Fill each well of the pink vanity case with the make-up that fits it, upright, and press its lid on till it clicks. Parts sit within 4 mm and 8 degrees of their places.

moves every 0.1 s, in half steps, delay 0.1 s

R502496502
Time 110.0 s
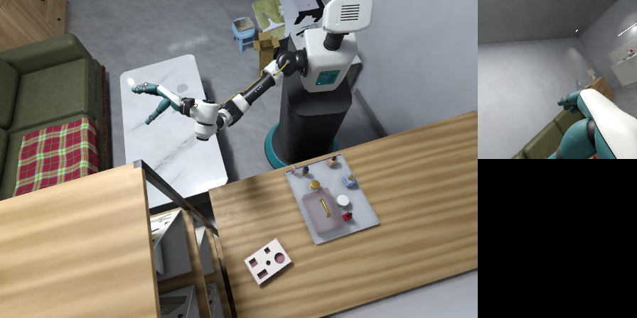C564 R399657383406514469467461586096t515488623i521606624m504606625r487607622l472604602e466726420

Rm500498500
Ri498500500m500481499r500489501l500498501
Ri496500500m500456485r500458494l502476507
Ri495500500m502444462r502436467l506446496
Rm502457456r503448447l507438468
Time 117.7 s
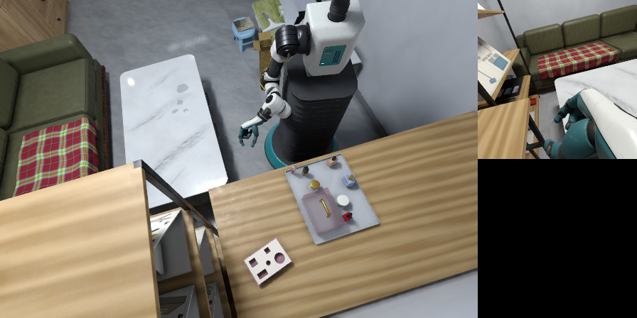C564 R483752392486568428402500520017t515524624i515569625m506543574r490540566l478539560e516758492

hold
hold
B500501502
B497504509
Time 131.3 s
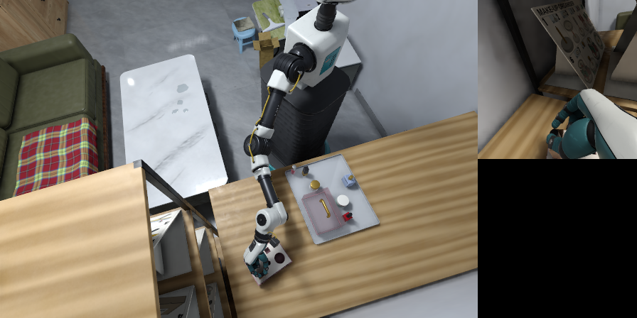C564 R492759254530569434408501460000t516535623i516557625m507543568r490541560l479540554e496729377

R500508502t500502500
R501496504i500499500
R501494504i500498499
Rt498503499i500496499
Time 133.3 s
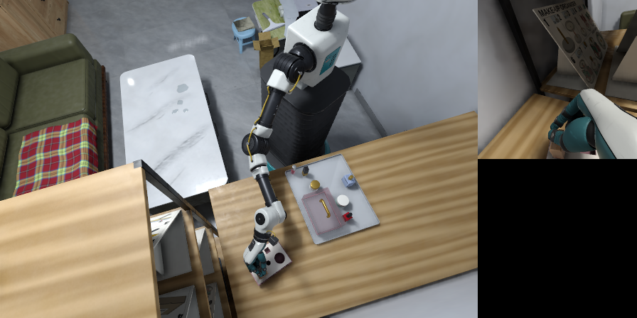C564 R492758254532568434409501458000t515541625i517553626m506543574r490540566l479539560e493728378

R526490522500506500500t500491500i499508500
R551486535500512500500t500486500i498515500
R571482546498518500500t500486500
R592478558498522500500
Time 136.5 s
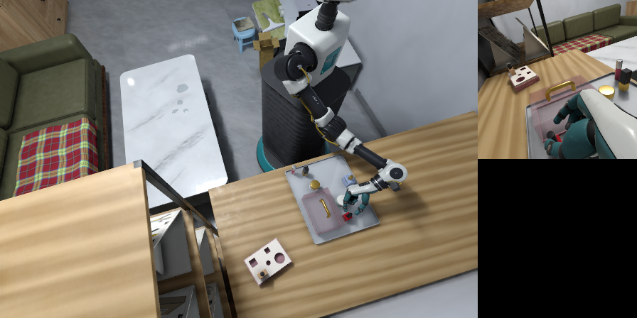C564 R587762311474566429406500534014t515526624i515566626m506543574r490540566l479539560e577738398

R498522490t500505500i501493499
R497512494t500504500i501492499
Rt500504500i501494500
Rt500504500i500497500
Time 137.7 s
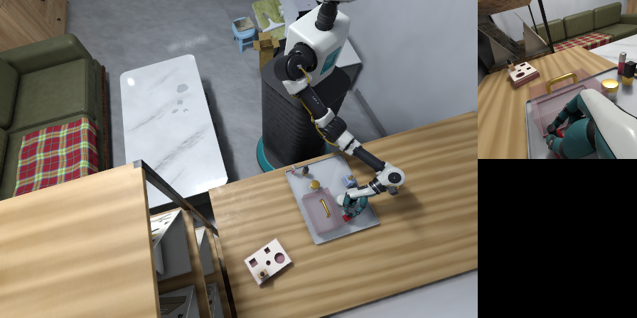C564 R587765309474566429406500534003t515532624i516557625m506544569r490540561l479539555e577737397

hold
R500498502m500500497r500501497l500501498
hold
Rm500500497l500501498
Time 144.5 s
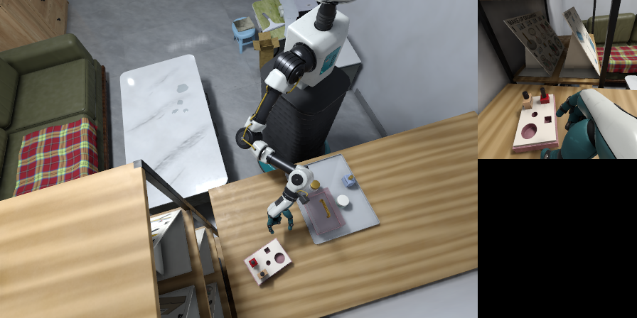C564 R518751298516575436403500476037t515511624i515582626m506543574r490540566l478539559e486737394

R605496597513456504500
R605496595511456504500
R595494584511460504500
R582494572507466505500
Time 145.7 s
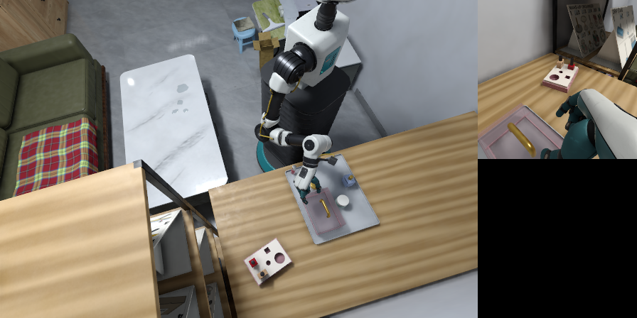C564 R548751325535583456422500438037t515511624i515582626m506543574r490540566l478539559e507756412

hold
B495500505
B482500516
B467499530
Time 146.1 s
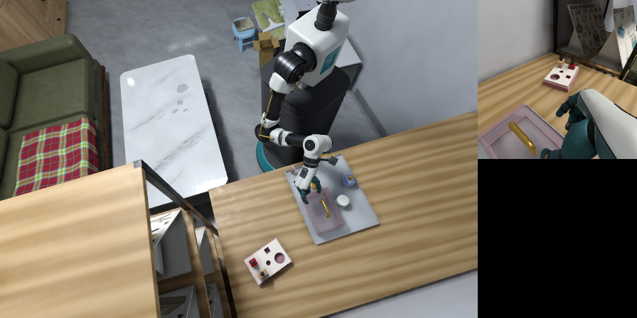C564 R549751326536583457423500437037t515511624i515582626m506543574r490540566l478539559e507756414

B453498542
B444497550
B440497553
B443497552
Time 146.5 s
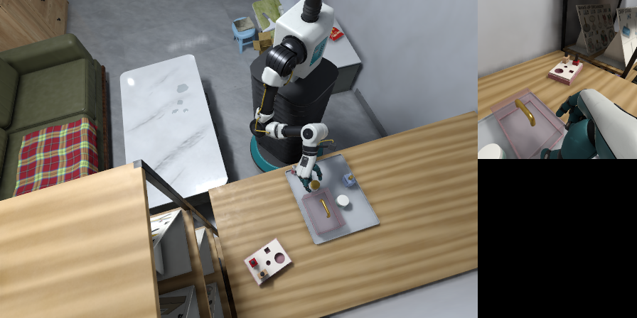C564 R553750345542582462433500426037t515511624i515582626m506543574r490540566l478539559e499756423

B451498545
B462499535
B478500520
hold
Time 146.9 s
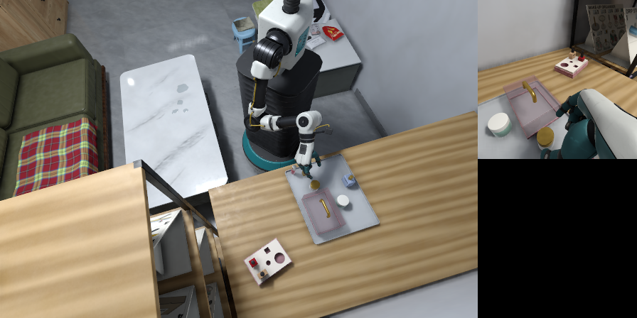C564 R555750355545582466440500420037t515511624i515582626m506543574r490540566l478539559e495756429

hold
hold
hold
hold
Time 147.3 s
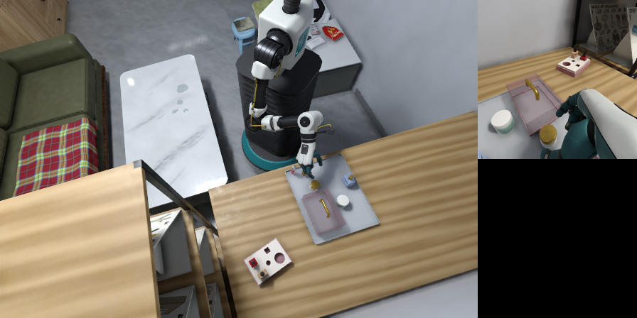C564 R556751354545583466440500420037t515511624i515582626m506543574r490540566l478539559e494756429

hold
hold
hold
hold
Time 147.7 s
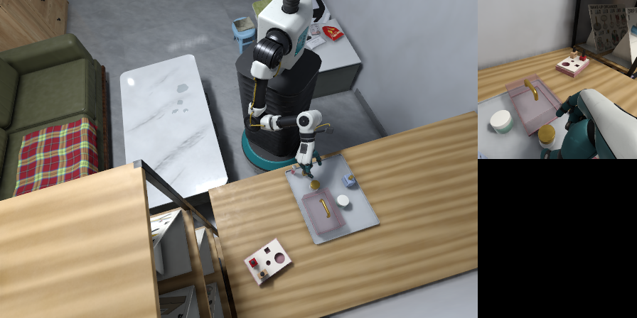C564 R555751355545583466440500420037t515511624i515582626m506543574r490540566l478539559e494756429

R500512496
R499528490
R497548482
R500560476500498500500
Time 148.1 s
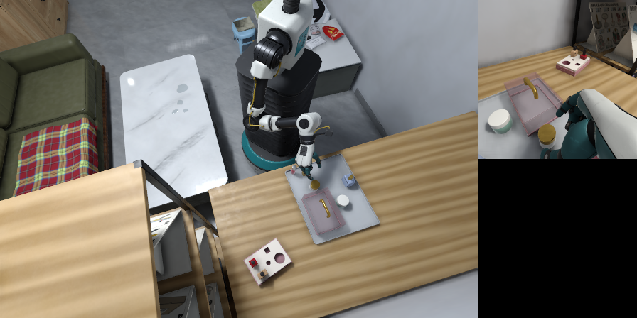C564 R555756352545583466440500420037t515511624i515582626m506543574r490540566l478539559e491756429

R500564476
R502556478
R505544482
R507538486t500506500i500496500
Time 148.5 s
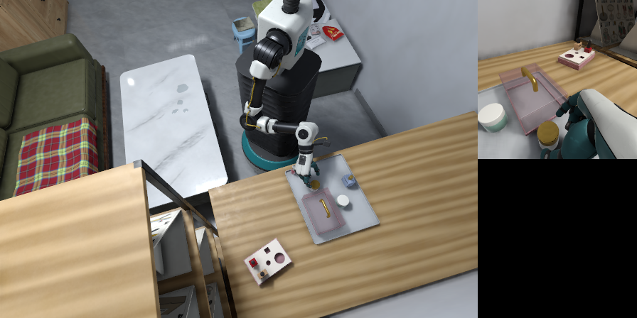C564 R555767348545583467440500420037t515511624i515582626m506543574r490540566l478539559e489756431

R511530491
R511526493i500495500
R510514497t500504500i500495500
R504504500t500503500i500494500
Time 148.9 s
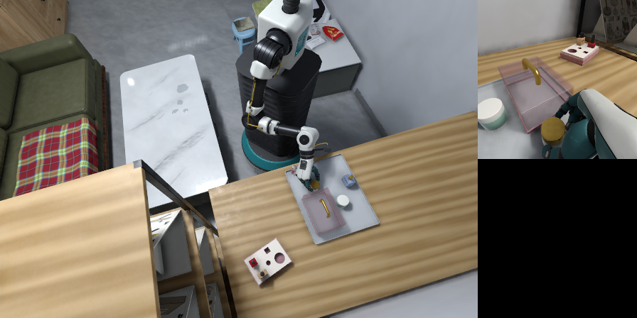C564 R557773346545583466440500420028t515517624i515577626m506543574r490540566l478539559e492757432

Rt500503500i500494500
Rt500504500i500494500
Rt500504500i500497500
Rt500503499i500496499
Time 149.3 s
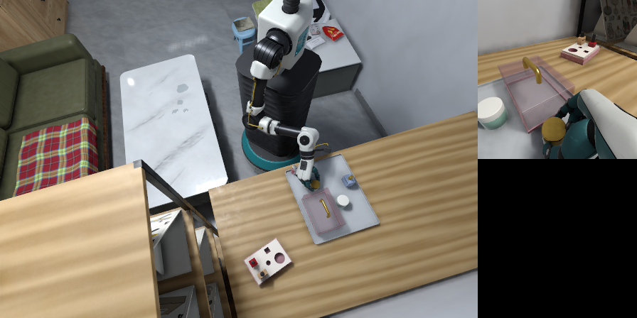C564 R557773346545583466440500420024t515519625i515573626m506543574r490540566l478539559e492757432

Rt500507499i501491498m500500497r500500498l501500498
R500486502t500509498i501489497r500500497
R500468500t501510499i501490498m500500497l501501497
R500440500m500500497r500500497
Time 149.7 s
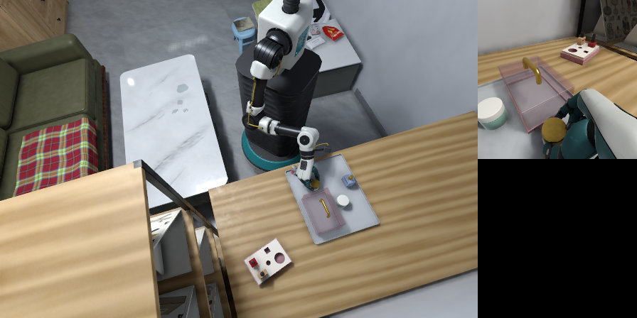C564 R557771346545583466440500420023t515519624i515571625m506543571r490540563l479540557e492757431

R500416500m500500497r500500497l501500498
R499396492t501510498m500500497l500500498
R494392479m500500497r500500497l500500498
R485400461
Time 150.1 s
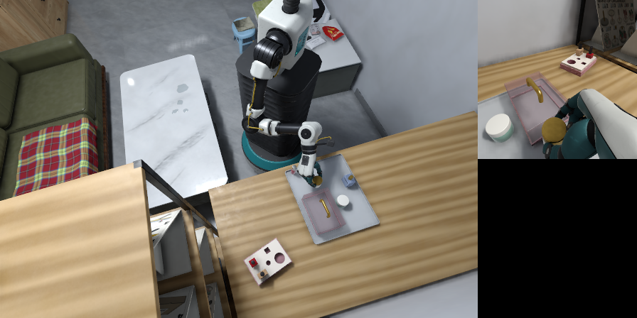C564 R557754344545582466440500420023t515520624i515571625m506544568r490540560l479540555e491752420

R475416438500502500500m500500497r500501497l500501498
R464436413500504500500
R456460394500504500500m500500497r500501498l500501498
R451482382500504500500
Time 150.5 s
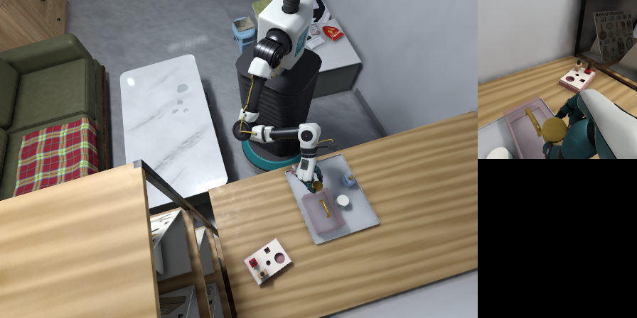C564 R549741325545583466439500421023t515520624i515571625m506544564r490541557l478541552e478732400

R447500374500504500500
R443514371500504500500m500501499r500501499l500500499
R439522371498506500500
R433526375498506500500
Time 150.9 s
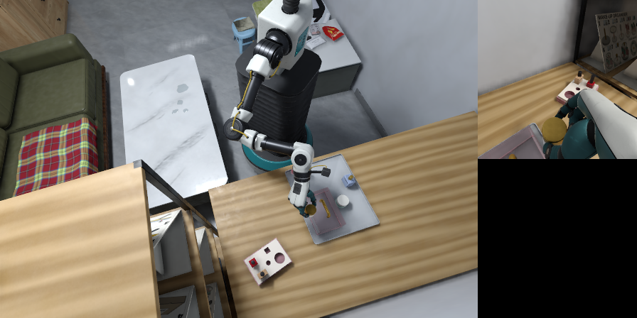C564 R538744300544583465436501423023t515520624i515571625m506544563r490542556l478541551e475720393

R429530382498506500500
R418534390498506500500
R409540399498508502500
R410544411498508502500
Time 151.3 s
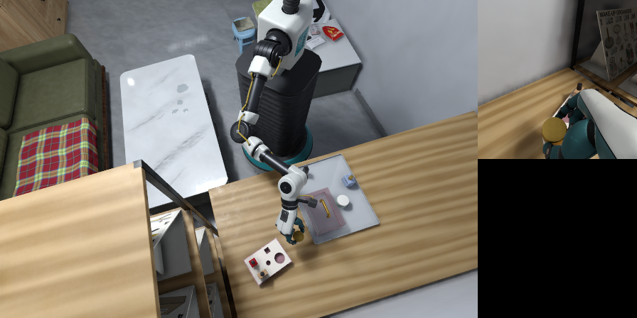C564 R521751277542583463433501426023t515520624i515571625m506545563r490542556l478541551e484722390

R421548428498508502500
R443550452
R468548476
R488538493
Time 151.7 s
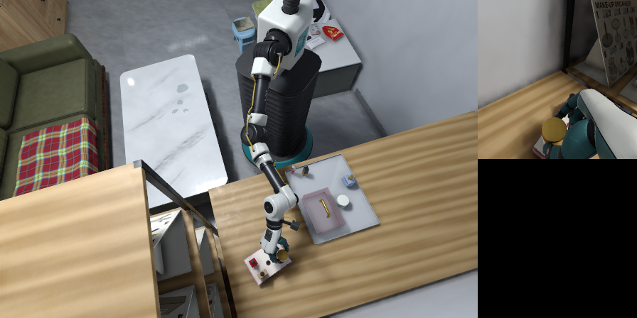C564 R511759268541583461431501428023t515520624i515571625m506545563r490542556l478541551e495722386

R500520504
hold
hold
R500496504
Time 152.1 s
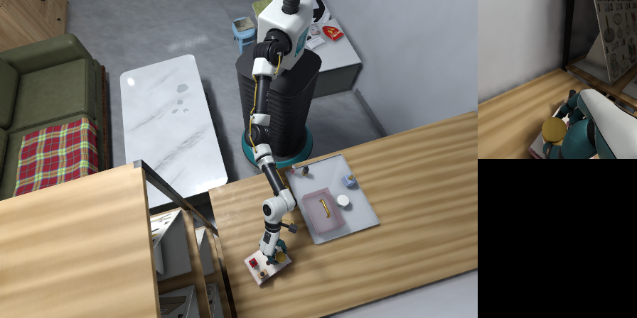C564 R511762268541583461431500428023t515520624i515571625m506545563r490542556l478541551e497722386

R500496504
hold
hold
hold
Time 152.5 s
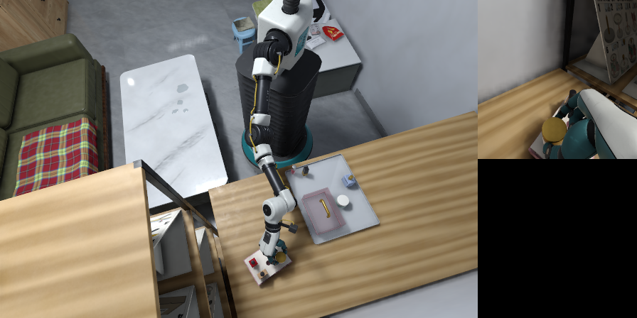C564 R511762268541583461431500428023t515520624i515571625m506545563r490542556l478541551e497722386

R500494506
R497494508
hold
hold
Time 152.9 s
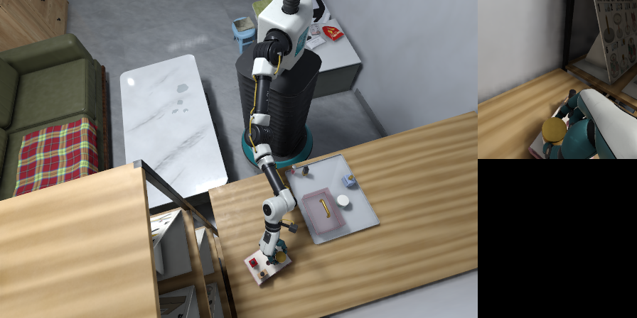C564 R510762268541583461431500428023t515520624i515571625m506545563r490542556l478541551e496723386

R500494504
hold
hold
R498498504
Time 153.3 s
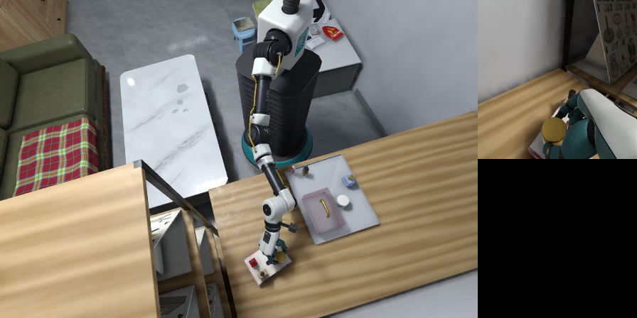C564 R510762268541583461431500428023t515520624i515571625m506545563r490542556l478541551e496722386

R498504502502500498500
R498508502
R500506502
R500508504
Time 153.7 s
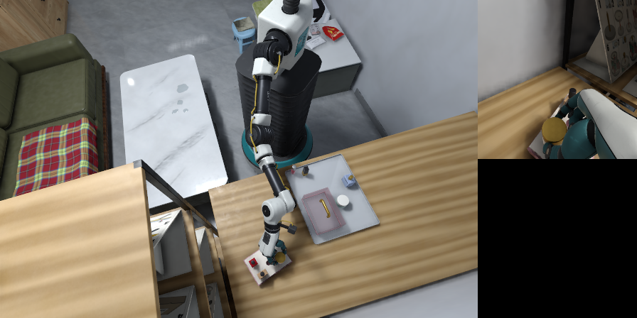C564 R510764267541583462431501428023t515520624i515571625m506545563r490542556l478541551e498722386

R502506504
R502508506
R500506506
R498508506
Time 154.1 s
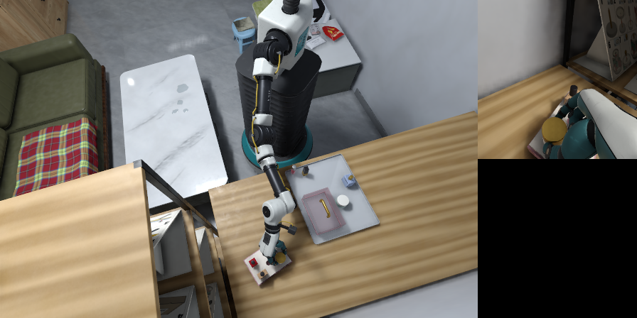C564 R510767268541583462431501428023t515520624i515571625m506545563r490542556l478541551e500723386

R498508506
R500506506
R500506506
R500506504
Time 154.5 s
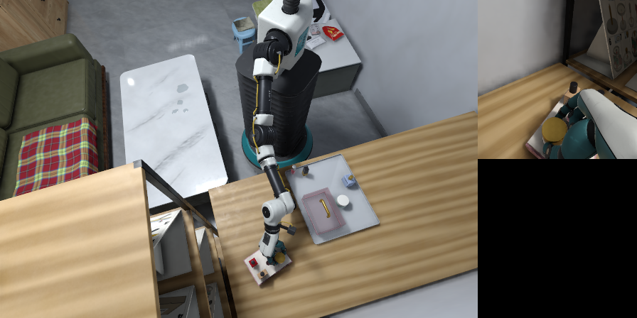C564 R510769268541583462431501428023t515520624i515571625m506545563r490542556l478541551e501723386

R500508504
hold
hold
R500494506
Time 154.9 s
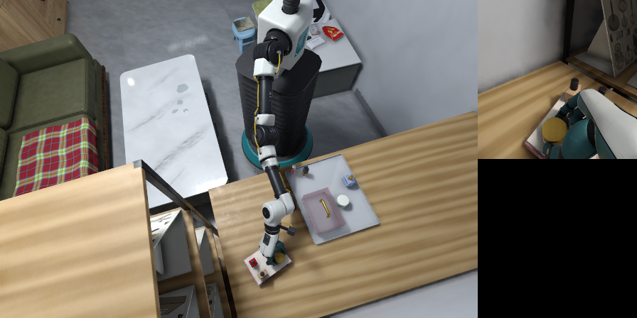C564 R510771267541583462431501428023t515520624i515571625m506545563r490542556l478541551e503723385

hold
hold
Rt500506499i501494499
Rt500501500i500499500
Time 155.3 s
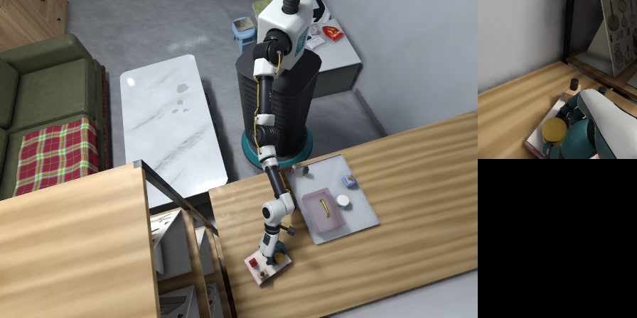C564 R510771267541583462431501428023t515520624i515571625m506545563r490542556l478541551e503723385

Rt500498500i500502500
R500490506t500496500i500504500
R500474506t500494500i500507500m500500501r500500501l500500501
R499458508t500493500i500508500m500499506r500500503l500500503
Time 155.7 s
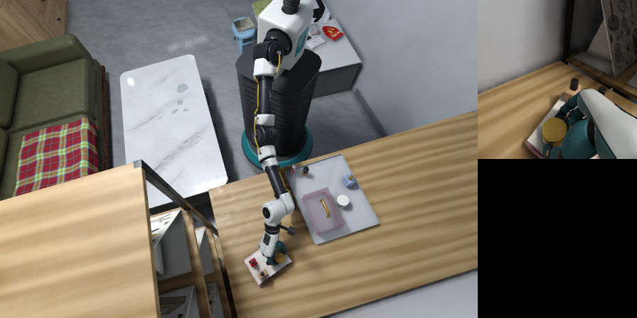C564 R510770267541583462431501428029t515516624i515575625m506545563r490542556l478541551e502723386

R506452523498504500500t500496500m500498507r500499503l500499503
R517454543498506498500m500499507r500498507l501498505
R529460564498506498500t500507500i500491500m500500507r500498507l501498506
R540468581496508496500i500489500
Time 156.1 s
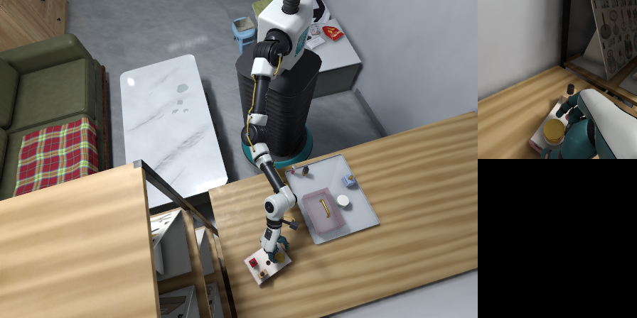C564 R513762274540582459429500430033t515513624i515580626m506543571r490540563l478539557e489725390

R547478598496510496500i500495500
R550486608496512496500t500504500i500496500
R547486616496512496500t500503500
R543486620494512496500t500503500
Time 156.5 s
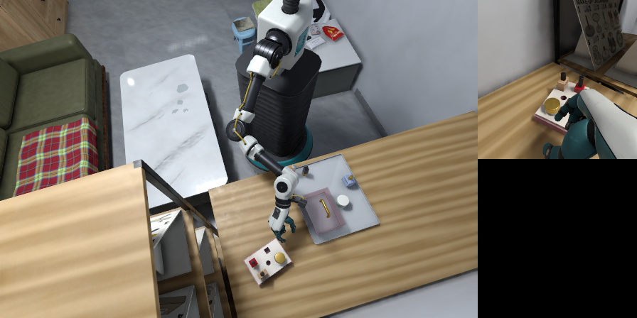C564 R523759293539580454423500436022t515520624i515572626m506543574r490540566l479539559e473724397

R537486621494512496500t500501500i500498500
R531486623494512496500t500505499i500494499m500500499r500500499l500500499
R525488624496514496500t500501500i500499500m500501500r500500501l500500501
R517486624494514496500t500502500i500501500
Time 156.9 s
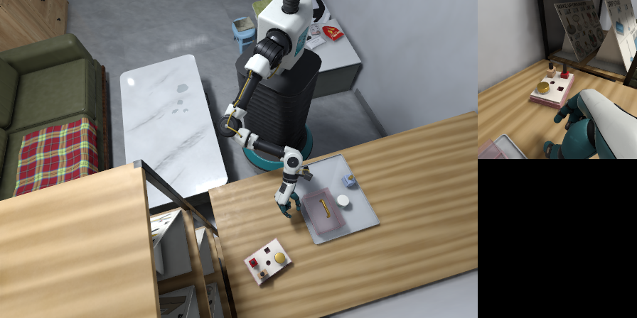C564 R529756317537576447418499443017t515523624i515567625m506543574r490540565l479539559e465722401

R512488627494514496500m500500501r500500501l500500501
R507488627494514496500
R503488627494514496500
R499488624494514496500
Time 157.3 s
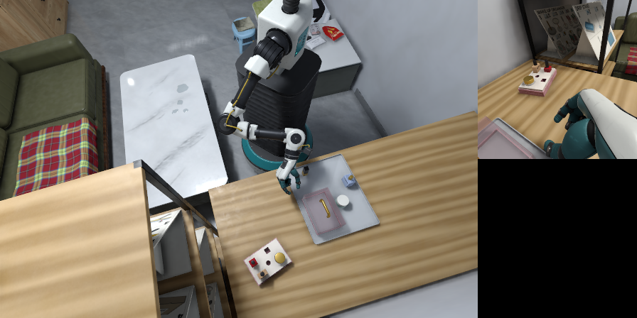C564 R530754341534573440413500451018t515523624i515570626m506543575r490540566l478539560e464734414

R495488622494514498500
R491488618494512498500
R490490606494512498500
R490494581496510500500
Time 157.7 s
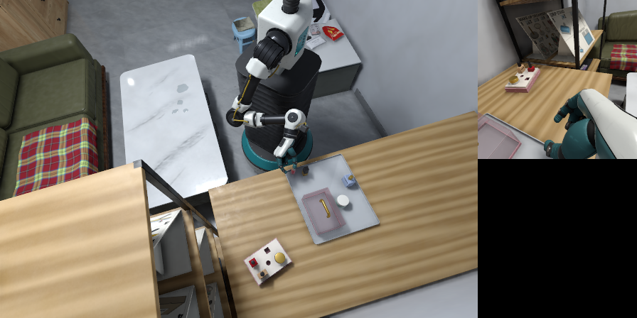C564 R527751365530570434409500459018t515523624i515570626m506543575r490540566l478539560e475753441

R494496554498506500500
R498496526498502500500
hold
hold
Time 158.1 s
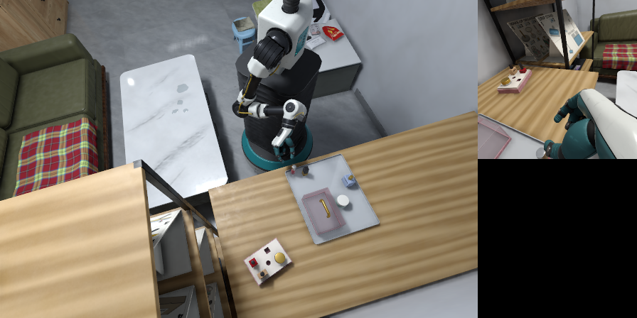C564 R526751370528569433408500460018t515523624i515570626m506543575r490540566l478539560e479756452

hold
hold
R504498502
R506500500
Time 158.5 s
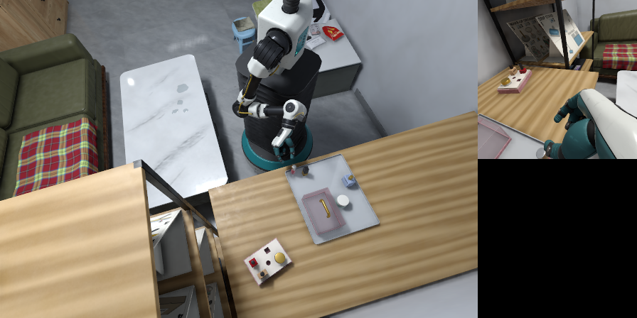C564 R527751370528569433408500460018t515523624i515570626m506543575r490540566l478539560e479756452

R506502498
hold
R504498500
hold
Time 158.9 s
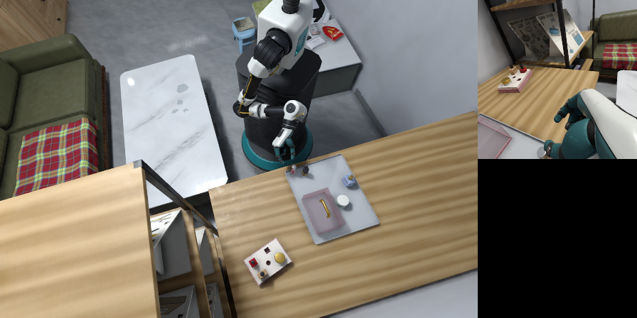C564 R527752369528569433408500460018t515523624i515570626m506543575r490540566l478539560e480757452

hold
R512508501
R520520500
R530534496
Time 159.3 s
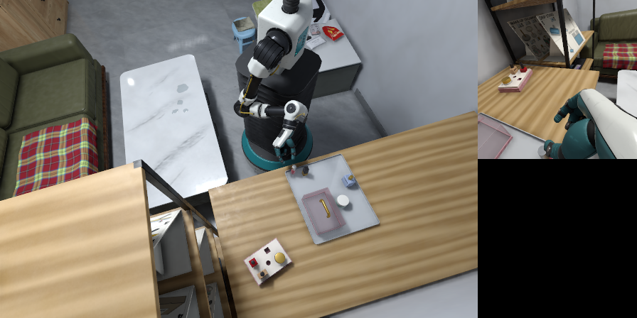C564 R529754369528569433408500461018t515523624i515570626m506543575r490540566l478539560e483758454

R535542495
R531540492
R523536492t500505500i500495500
R513528489
